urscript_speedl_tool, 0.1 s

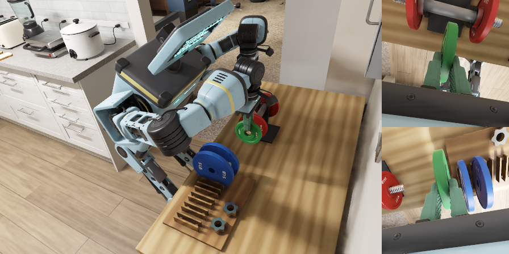R 121 613 755, -1 100 -1, -52 -1 -86, 13. L 171 614 1062, 0 100 0, -51 0 -86, 13. Base. Camera 884, -8 62 78, 99 13 0

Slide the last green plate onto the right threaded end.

speedl(in_tool([0.000, 0.000, 0.000, 0.00, 0.00, 0.00]), a=5) # right
rq_move(254) # right
speedl(in_tool([0.000, 0.000, 0.000, 0.00, 0.00, 0.00]), a=5) # left
rq_move(254) # left
set_base([0.000, 0.083, 0.01])
